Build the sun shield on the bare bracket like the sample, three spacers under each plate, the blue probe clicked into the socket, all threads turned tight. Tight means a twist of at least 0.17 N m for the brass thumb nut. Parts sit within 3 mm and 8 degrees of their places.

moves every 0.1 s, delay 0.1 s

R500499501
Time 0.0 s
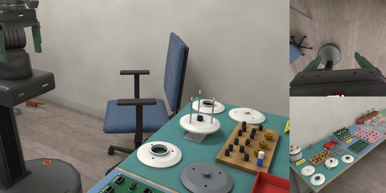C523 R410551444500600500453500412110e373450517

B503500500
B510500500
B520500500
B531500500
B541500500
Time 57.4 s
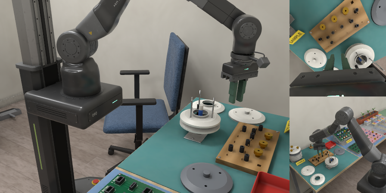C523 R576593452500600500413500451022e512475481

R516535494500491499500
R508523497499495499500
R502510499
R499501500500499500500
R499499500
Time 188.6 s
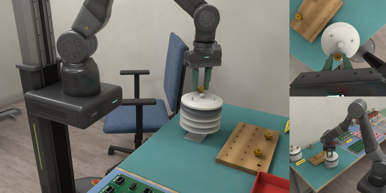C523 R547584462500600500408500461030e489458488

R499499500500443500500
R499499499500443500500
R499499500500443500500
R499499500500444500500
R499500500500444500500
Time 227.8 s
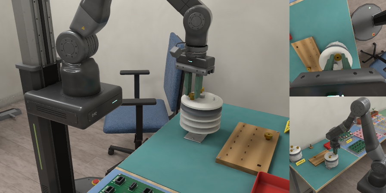C523 R538584447500600500436500577024e485457481

R499500502500557500500
R499500502500553500500
R499500502500533500500
R499500502500512500500
hold
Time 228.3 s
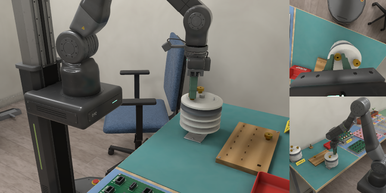C523 R538584447500600500513500599024e485457481

hold
R499500502500500500510
R499500502500499500506
R499500502500497500500
R499500502500491500500
R499500502500473500500
R499499500500454500500
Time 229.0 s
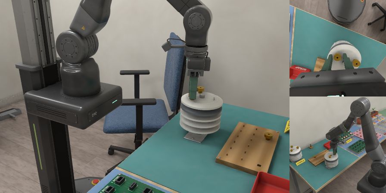C523 R538584448500600500508500600031e485457482

R499499499500445500500
R499499500500443500500
R499499500500443500500
R499499500500444500500
R499500500500444500500
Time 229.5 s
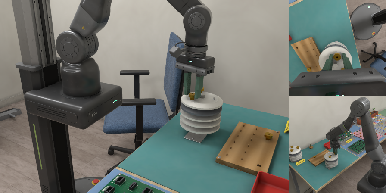C523 R538584448500600500423500564030e485457482

R499500500500443500500
R499499500500443500500
R499499500500443500500
R499499500500443500500
R499500500500444500500
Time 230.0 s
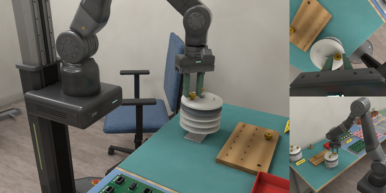C523 R538584448500600500406500465030e485457481

R499500500500444500500
R500499500500443500500
R500499500500443500500
R499500500500443500500
R499500500500443500500
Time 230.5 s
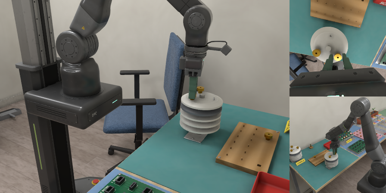C523 R538584447500600500485500401030e485457481

R499499500500444500500
R500499501500444500500
R500499501499443500500
R499499501499443499500
R499499501500443499500
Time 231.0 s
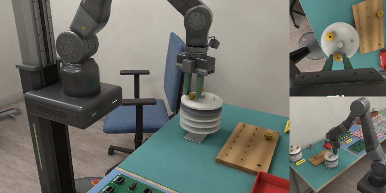C523 R538584447500600500578500438030e486457481

R499500500500444500500
R499500500500444500500
R499499501500443500500
R499499501500443500500
R499499501500443500500
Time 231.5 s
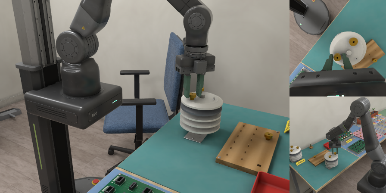C523 R538584448500600500593500537030e485457481

R499500500500447500500
R499499500500467500500
R499499500500488500500
hold
hold
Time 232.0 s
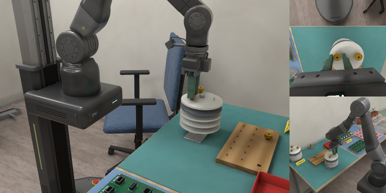C523 R538584448500600500545500589030e485457481

R498500500500501499485
hold
R499499501500503500500
R500499501500508500500
R500499501500526500500
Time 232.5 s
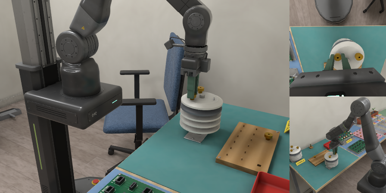C523 R538584447500600500547500588023e485457481

R500499501500546500500
R500499501500555500490
R500499501500557500500
R500499501500557500500
R500499500500557500500
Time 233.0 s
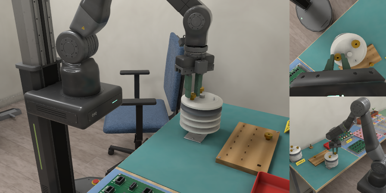C523 R538584448500600500592500540022e485457481

R500499500500557500500
R499499500500557500500
R499499500500557500500
R499499500500557500500
R499499500500557500500
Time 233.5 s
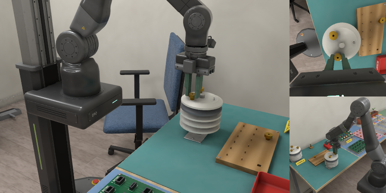C523 R538584447500600500573500432022e485457481

R499499500500557500500
R498499500500557500500
R498499500500557500500
R498499501500557500500
R498499501500557500500
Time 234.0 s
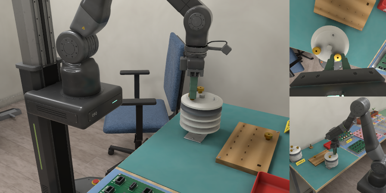C523 R538584447500600500476500403022e485457481

R498499501500556499500
R498499501500556499500
R498499501500557500500
R498499501501557500500
R498500502501557500500
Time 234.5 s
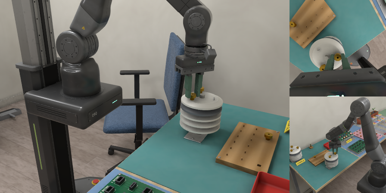C523 R538584447500600499404500473022e485457481

R498500502501557500500
R498500502501557499500
R499500502500557499500
R499500502500557500500
R499500502500557500500
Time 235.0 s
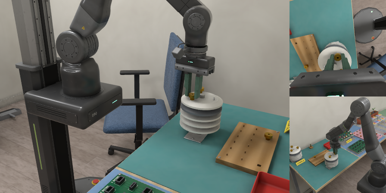C523 R538584447500600500429500571022e485457481

R499500502500556499500
R499500502500553499500
R499500502500534500500
hold
hold
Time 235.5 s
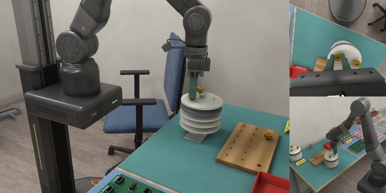C523 R538584447500600499510501599022e485457481

hold
R499499502501499500510
R499499502501499500508
R499499502500497500500
R499499502500491500500
R499500500500472500500
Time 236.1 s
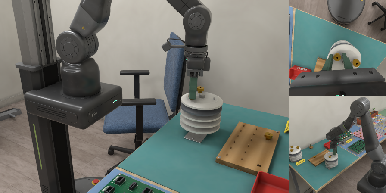C523 R538584448500600499511501599030e485457482

R499500500500453500500
R499499500500443500500
R499499500500441500500
R499499500500441500500
R499500500500441500500
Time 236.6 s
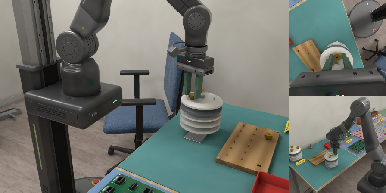C523 R538584448500600500428501570030e485457482

R499500500500441500500
R498500500500441500500
R499499500500441500500
R499499500500442500500
R499499500500442500500
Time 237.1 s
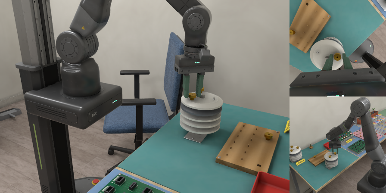C523 R538584448501600500405501468030e485457481

R499499500499441500500
R500499500499441500500
R500500500500441500500
R499500500500441500500
R499499500500441500500
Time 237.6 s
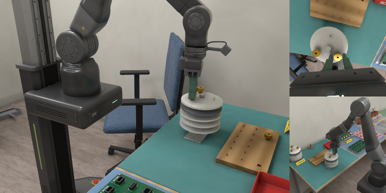C523 R538584447501600500485500401030e485457481

R499499501499441500500
R500500501499441500500
R500500501500441500500
R499499500500441500500
R499499500500441500500
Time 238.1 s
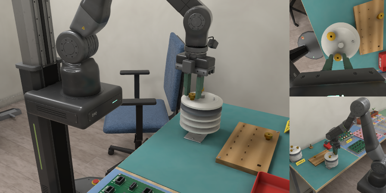C523 R538584448500600500581500441030e485457481

R499499501499441500500
R499500501499441500500
R499499501500442500500
R499499500500442500500
R499499500500445500500
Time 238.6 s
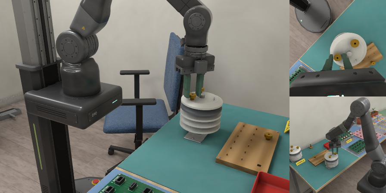C523 R538584448500600500594500535030e485457481

R499500500500465500500
R499500500500487500500
hold
hold
R499498501500501499485
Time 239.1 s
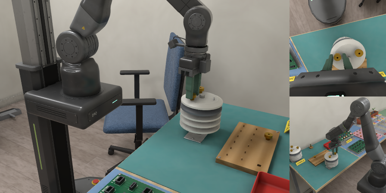C523 R538584448500600500563500578030e486457481

hold
R499499501500503500500
R499500500500508500500
R499500500500526500500
R499499500500544500500
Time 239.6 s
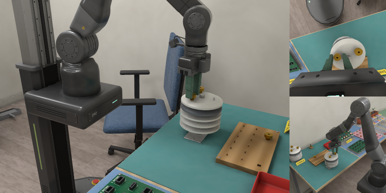C523 R538584448501600500571500570030e485457481

R499499501500552500500
R500499501500554500500
R500499501501555500500
R499499501500555499500
R499499500500554500490
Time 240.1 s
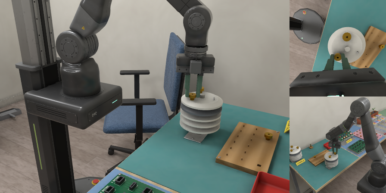C523 R538584447500600500598500481022e485457481

R499499500500554500500
R499499500500555499500
R499499500500555499500
R499499500500555500500
R498499500500554500500
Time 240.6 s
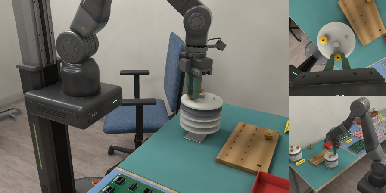C523 R538584447500600500535500406022e485457481

R498499500500554499500
R498499501500555499500
R498499501500555500500
R498499501501555500500
R498499501501555500500
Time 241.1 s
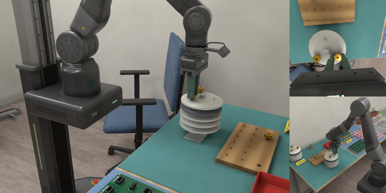C523 R538584447500600499440500420022e485457481

R498499501500556500500
R498499501500556500500
R498500501500553500500
R499500500500534500490
R498500500500513500500
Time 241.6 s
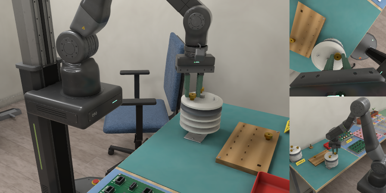C523 R538584448500600500400500502024e485457481

hold
hold
R498500500500501500500
hold
hold
R498499500500522500500
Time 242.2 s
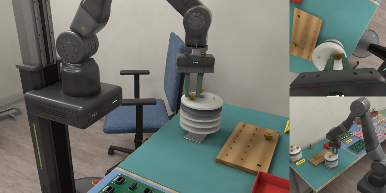C523 R538584448500600500400500508024e485457481

R498499500500543500500
R498499500500552500500
R498499501500550500500
R498499501500533500500
R497500501500513500500
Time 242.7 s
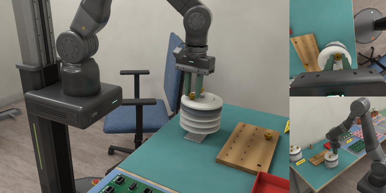C523 R538584448500600500427501568025e485457481

hold
hold
hold
R497500501500500500510
hold
hold
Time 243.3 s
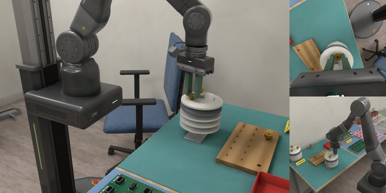C523 R538584448501600499435501576024e485457482

hold
R502492500500497500500
R506480499500493500500
R518478497500483500500
R534487494500471500500
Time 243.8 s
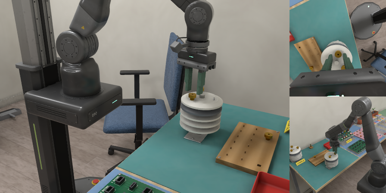C523 R540579447501600499429501571034e483456482

R544499492500462500500
R543507492500459500500
R539510492500458500500
R535512493500457500500
R534513494500457499500
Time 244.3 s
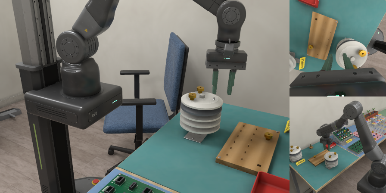C523 R562580443500600500400500507034e496463479

R533513495500457499500
R532514494500457500500
R531516494499457500500
R532518494500457499500
R533519494500457499500
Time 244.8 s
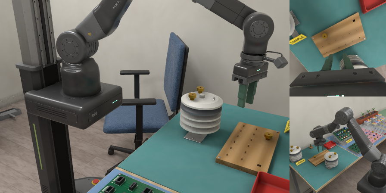C523 R580589440500600500426500433034e511476476

R533523493500457500500
R535528494499457500500
R530531495500463499500
R521531496500473499500
R510523497500484499500
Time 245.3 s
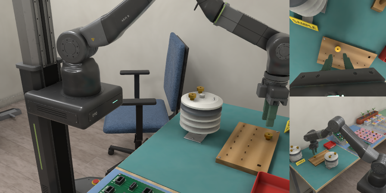C523 R597603437500600500491500400034e526494473

R503511499500493499500
hold
hold
hold
hold
R499506500
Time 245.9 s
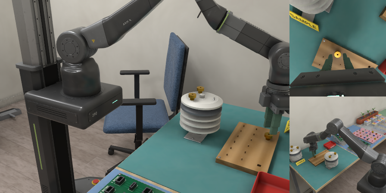C523 R599608436501600500501500400034e529499472

R499513500
R499513500
R499508500
R498503500
R498501500
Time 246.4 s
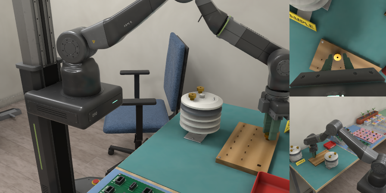C523 R599613436501600500501500400034e531502471

hold
hold
R499499500500500500466
hold
hold
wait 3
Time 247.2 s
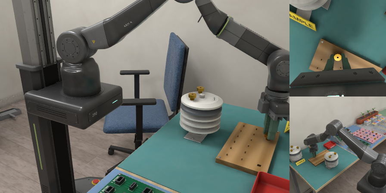C523 R599614436500600500501500400023e531502471

R499491500500497500500
R498477501500492500500
R493466502500482500500
R485463504499469500500
R480466504499460500500
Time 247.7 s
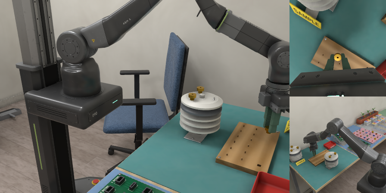C523 R598606436500600500514500401022e528497472

R478472505500457500500
R477477505500457501500
R477480506500457501500
R477482506500457500500
R476483506500457500500
